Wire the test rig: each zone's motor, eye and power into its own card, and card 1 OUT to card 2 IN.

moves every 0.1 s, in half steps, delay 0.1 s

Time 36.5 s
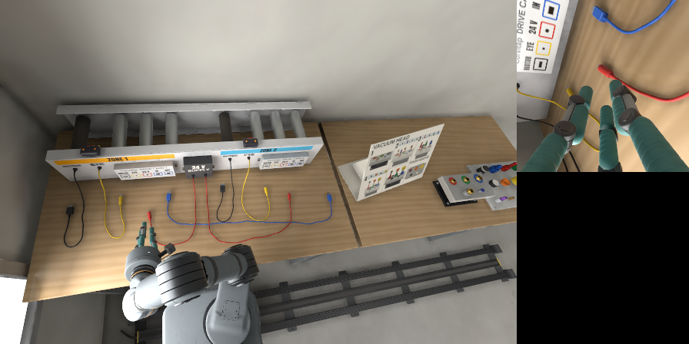C561 R434740306476559577591540498026e482646260

hold
R498504510
R496510524
R494516541
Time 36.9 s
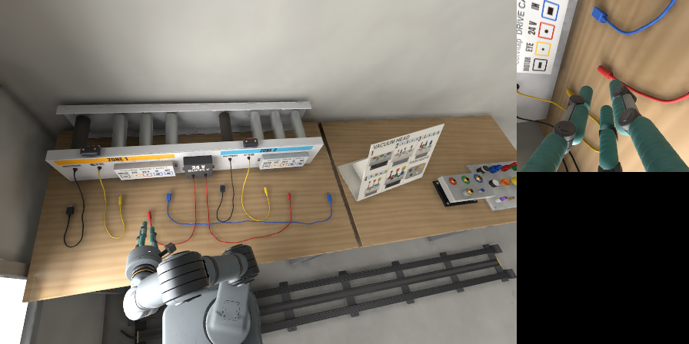C561 R434740307476559577591540498026e481646261

R495520552500502500500
R495524552
R495528540
R496526524
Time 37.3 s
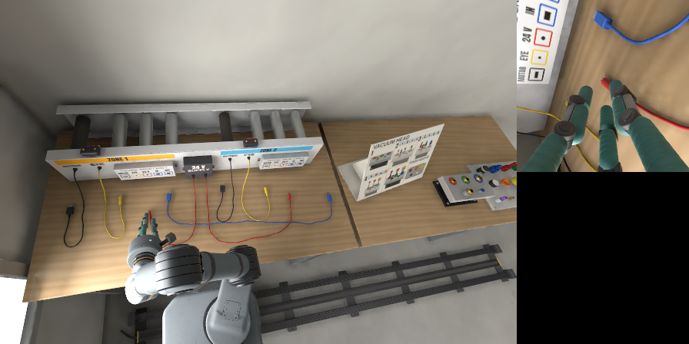C561 R433745318477559577592540497026e477650266

R496522511
R498514505
R501506502
hold
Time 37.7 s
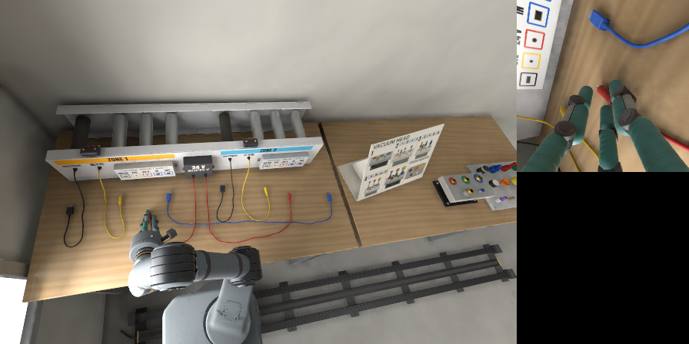C561 R433748320477559578591540497025e475652266

hold
R498506501500500500490
R498506501500500500490
R498504501499500498490
